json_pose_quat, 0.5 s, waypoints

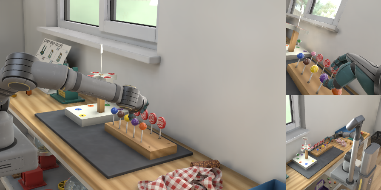R 515 -161 144, 20 52 -83, 90 25 37, 41, tips 13 12 105, 18 66 105, 3 66 105. Base. Camera -175 -1154 546, 56 78 -26, 82 -57 5
{"arm": {"position": [0.515, -0.161, 0.144], "rotation": [0.071, -0.545, -0.786, -0.284], "gripper": 0.041, "thumb": [0.013, 0.012, 0.105], "index": [0.018, 0.066, 0.105], "middle": [0.003, 0.066, 0.105]}, "base": [0.000, 0.000, 0.000]}

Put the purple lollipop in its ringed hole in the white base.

{"arm": {"position": [0.525, -0.146, 0.110], "rotation": [0.073, -0.538, -0.791, -0.283], "gripper": 0.040, "thumb": [0.013, 0.013, 0.105], "middle": [0.003, 0.067, 0.105]}}
